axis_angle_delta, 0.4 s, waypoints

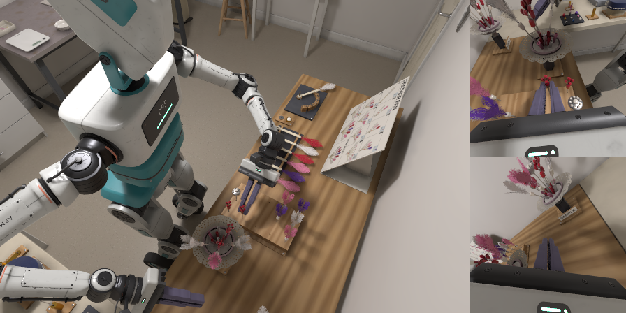R 376 -398 136, 84 20 -50, -30 -59 -75, 4. L 417 -86 103, -17 -72 -67, -97 23 0, 11. Base. Camera 516 -488 1006, -18 55 -82, 96 29 -1

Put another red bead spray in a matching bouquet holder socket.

right position: 0.0 0.0 0.0; gripper: 0.7
left position: -0.5 -0.9 8.6; rotation: -0.75 -0.27 0.61 0.6; gripper: 0.9
base: 0.0 0.0 0.0
